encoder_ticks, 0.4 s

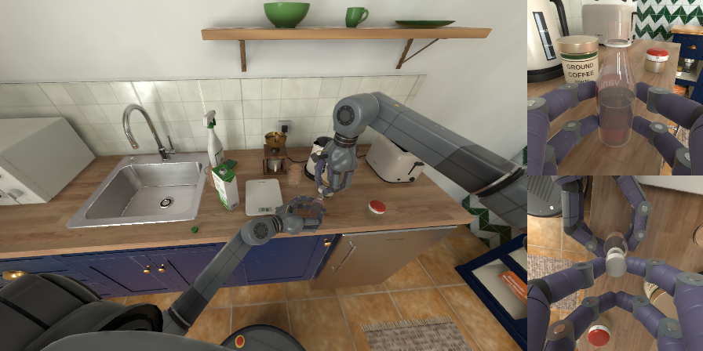R joints 82 35 -74 88 -97 101 -161, 607 -67 168, 0 -1 -100, 85 53 -1, 16, tips 22 -16 175, 22 19 175, -22 6 174, -22 -6 174. L joints -14 13 -16 111 -117 29 -147, 593 -44 49, 71 -67 -21, -68 -73 -1, 36, tips 22 28 176, 22 -27 176, -22 -27 175, -22 28 175. Torso joints 636. Camera 130 25 610, 71 22 -67, 29 -96 0
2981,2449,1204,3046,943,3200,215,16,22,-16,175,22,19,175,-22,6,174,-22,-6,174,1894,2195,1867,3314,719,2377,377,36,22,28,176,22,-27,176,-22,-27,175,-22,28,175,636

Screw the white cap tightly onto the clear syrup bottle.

2967,2453,1197,3051,934,3183,215,1,22,14,158,22,-24,150,-22,-33,146,-22,33,146,1894,2195,1867,3314,720,2377,377,21,22,15,171,22,-7,168,-22,-7,168,-22,7,168,636
